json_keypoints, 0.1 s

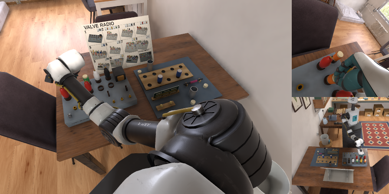R 640 -184 134, -4 -1 -100, 100 8 -4, 0, tips 15 37 124, 24 50 125, 6 53 125, -10 40 66, -22 39 60. Base. Head -49 53. Camera 56 -59 698, 37 -46 -81, -75 -66 2
{"arm": {"points": [644.4, -182.6, 253.7, 630.1, -184.5, 134.2, 650.0, -183.0, 133.4], "thumb": [15.3, 37.3, 124.4], "index": [24.0, 50.3, 125.2], "middle": [6.2, 53.1, 125.4], "ring": [-10.0, 40.1, 66.0], "little": [-21.5, 38.9, 59.8]}, "base": [0.0, 0.0, 0.000], "head": [-0.852, 0.918]}

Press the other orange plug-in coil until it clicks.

{"arm": {"points": [640.6, -182.9, 231.7, 625.7, -184.9, 112.2, 645.7, -183.3, 111.3], "thumb": [15.3, 42.3, 124.4], "index": [24.1, 50.7, 125.4], "middle": [6.2, 50.1, 125.4], "ring": [-10.0, 40.2, 66.6], "little": [-21.3, 38.9, 59.8]}, "base": [0.0, 0.1, 0.000], "head": [-0.853, 0.916]}
